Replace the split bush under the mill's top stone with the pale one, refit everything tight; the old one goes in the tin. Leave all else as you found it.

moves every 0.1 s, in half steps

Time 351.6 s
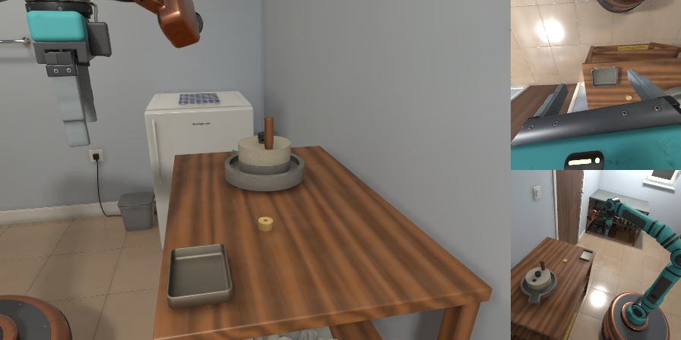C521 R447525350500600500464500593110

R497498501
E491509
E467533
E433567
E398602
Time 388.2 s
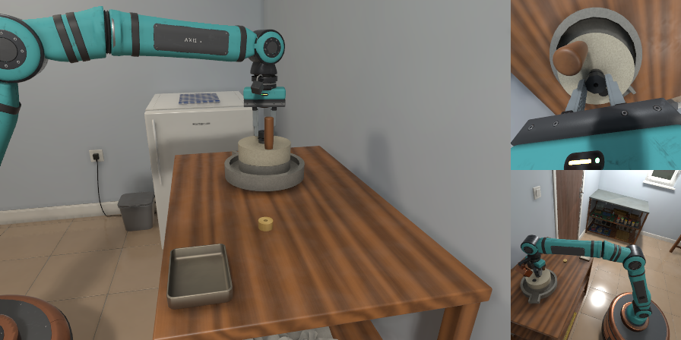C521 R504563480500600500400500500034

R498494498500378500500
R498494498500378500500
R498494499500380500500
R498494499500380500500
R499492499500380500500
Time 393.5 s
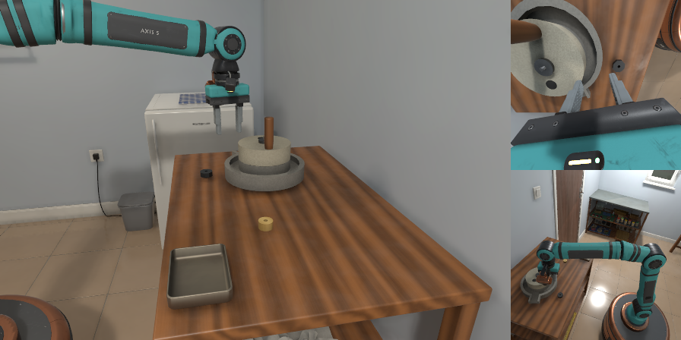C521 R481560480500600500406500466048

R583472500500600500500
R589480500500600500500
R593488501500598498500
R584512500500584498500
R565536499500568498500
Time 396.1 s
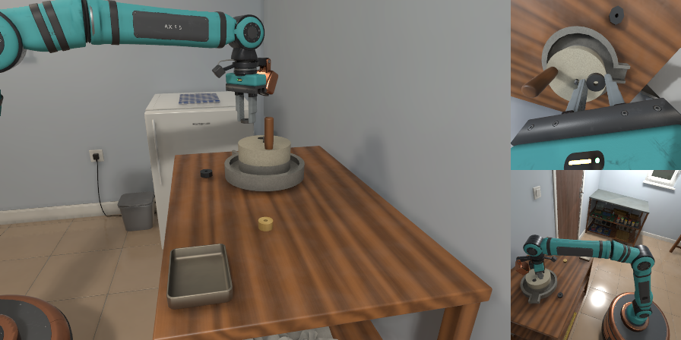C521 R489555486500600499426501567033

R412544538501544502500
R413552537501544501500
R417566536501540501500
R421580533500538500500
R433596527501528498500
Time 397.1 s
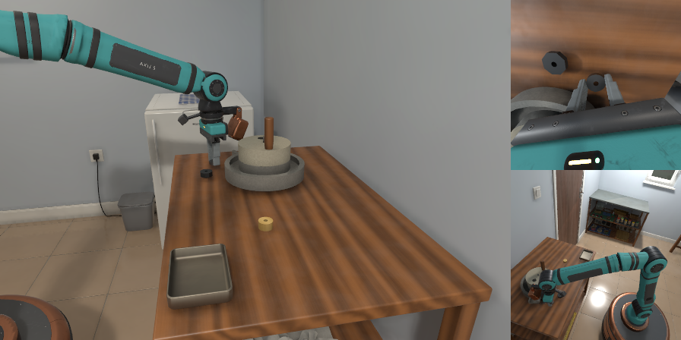C521 R465591497500600500455500589033

R498522499
R498514499
R499510497
hold
R499500497
hold
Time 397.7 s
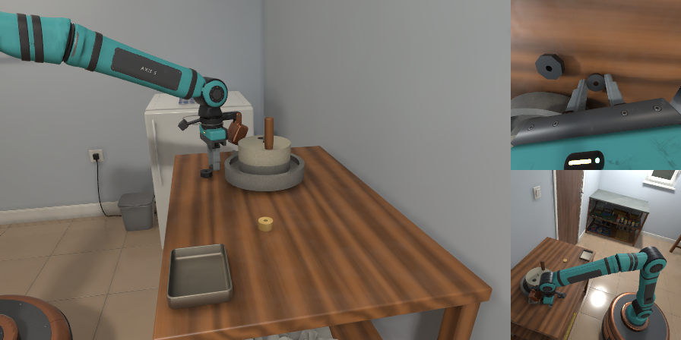C521 R465594497501600500455500589033

hold
R498498499500502500527
hold
hold
R499498497
R499492497
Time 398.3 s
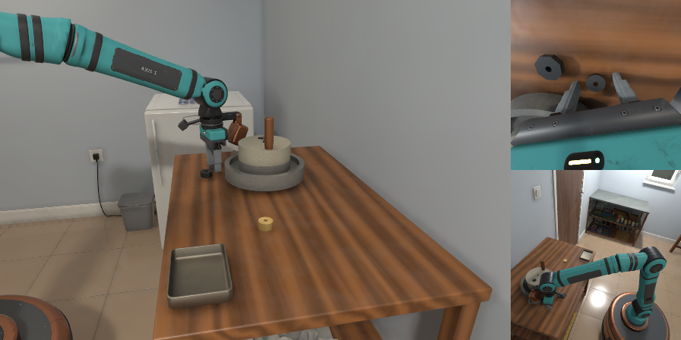C521 R465594497500600500456500590060

R499482497
R502456496
R505422494500504500500
R515394487500510500500
R527380477500514500500
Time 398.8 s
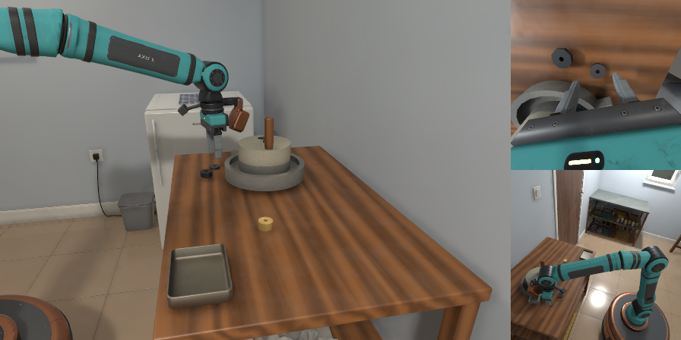C521 R466580496501600500459500591060

R542382467500518500500
R554386456500520500500
R565396447500522500500
R573404442500522500500
R580414436500520500500
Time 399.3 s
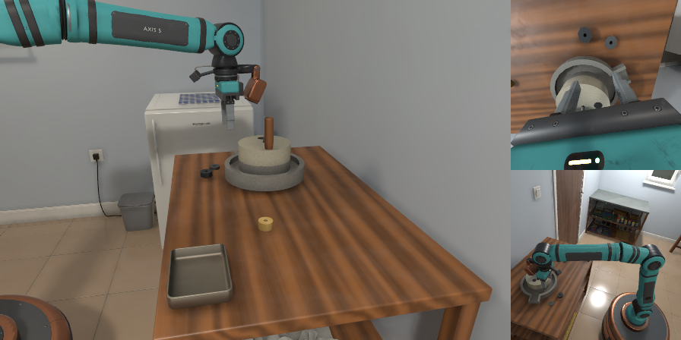C521 R480557486500600500473500596060

R584420433500518500500
R588428430500512500500
R592434429500508500500
R590456429
R587490432
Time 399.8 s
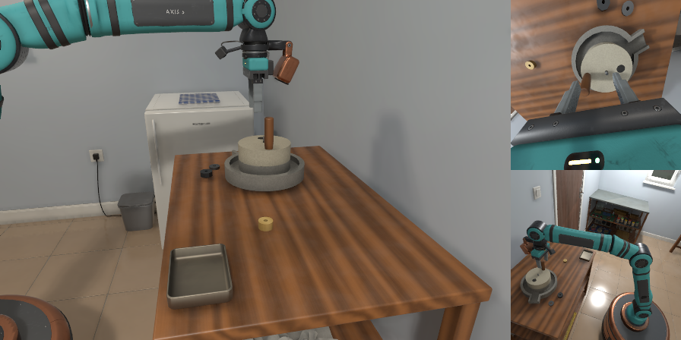C521 R500543471500600501481499598060

R567532448
R538568471
R510588490
R498590500
R496574499
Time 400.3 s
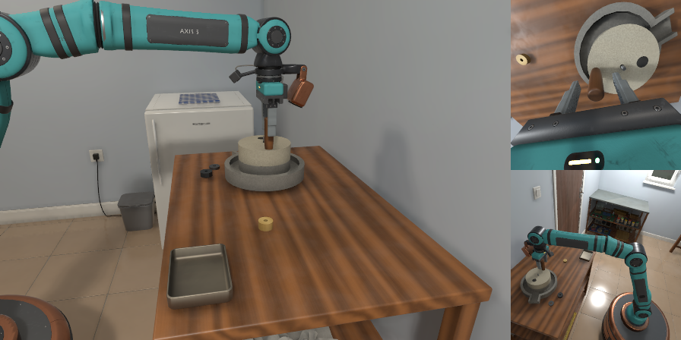C521 R507559466500600500481500598060

R498554500
R498532500
R498514500
hold
hold
hold
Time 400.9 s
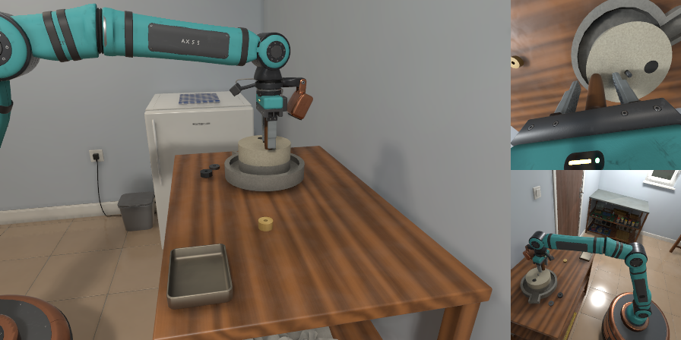C521 R507565466500600500481500598060

R498498500500500500460
R498498500500500500460
R498498500500500500460
R498496500500500500466
hold
hold
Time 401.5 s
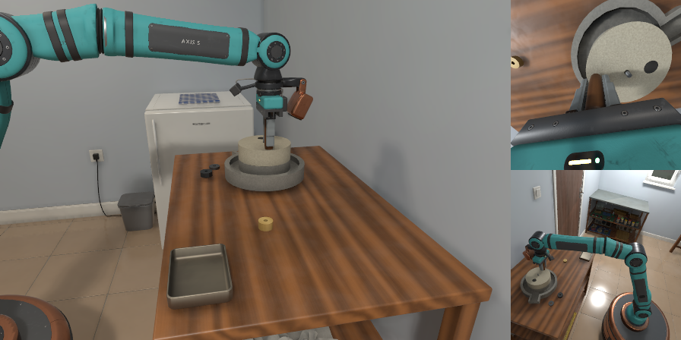C521 R507565466500600500481500598025

R498486500
R498464500
R498440500
R498416500
R496402497
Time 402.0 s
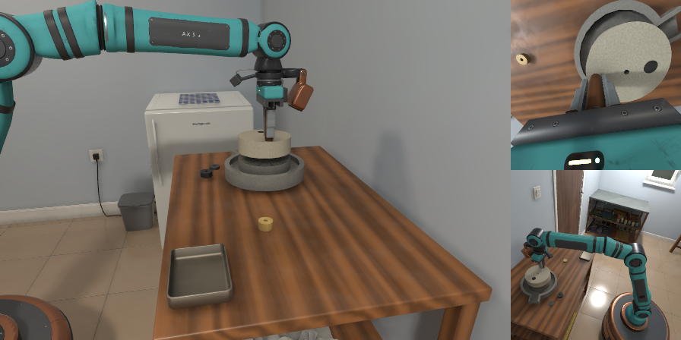C521 R507557466500600498481502598025

R496392497
R504396491
R512398480
R531420457
R548448432
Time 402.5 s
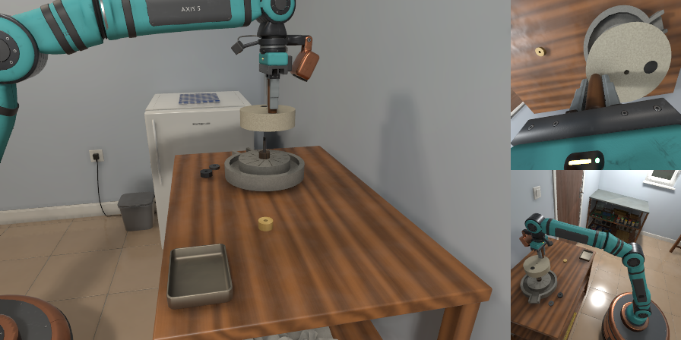C521 R510539461500600498480502598025

R562482412
R568506403
R567520405
R565528407
R562538412
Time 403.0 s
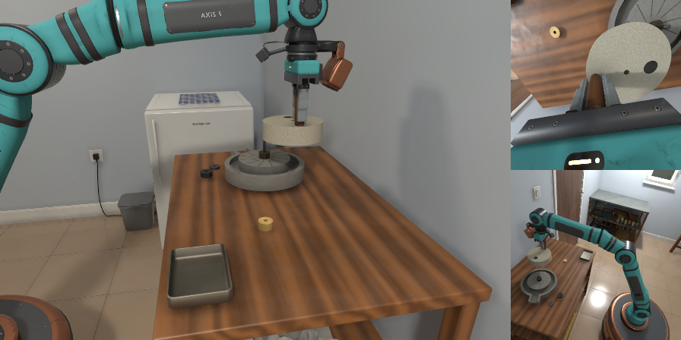C521 R525544440500600497481503598025

R557546415
R554558423
R546568431
R539582444
R528592459
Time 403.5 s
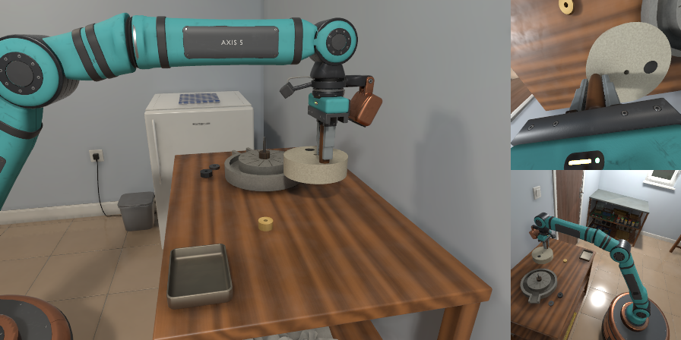C521 R537562423501600497481503598025

R517588473
R507574487
R501550496
R496526501
R497510504
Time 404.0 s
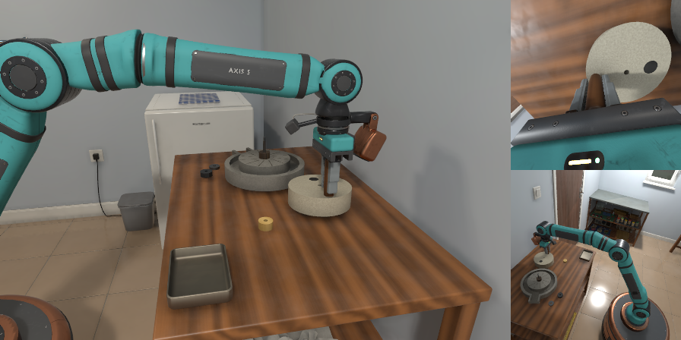C521 R539578420501600497481503598025

R495504503
R497500504
R498496502
hold
hold
hold
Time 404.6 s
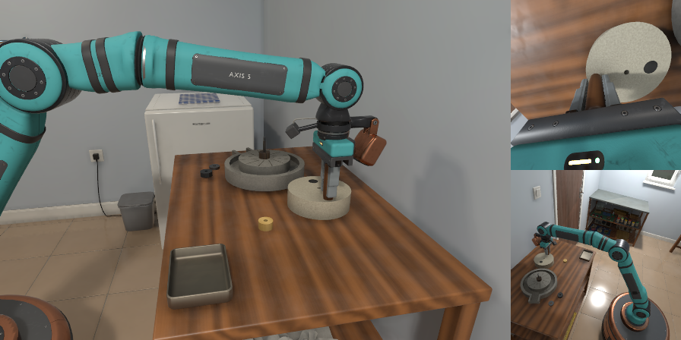C521 R539580420500600500481500598025

R497502504500500500523
hold
hold
hold
R498492500
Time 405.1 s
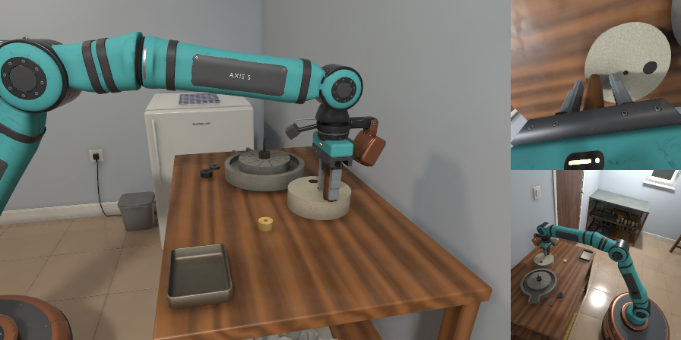C521 R539580421500600500481500598048

R498478500
R498456500
R496434501
R496418501
R498406502
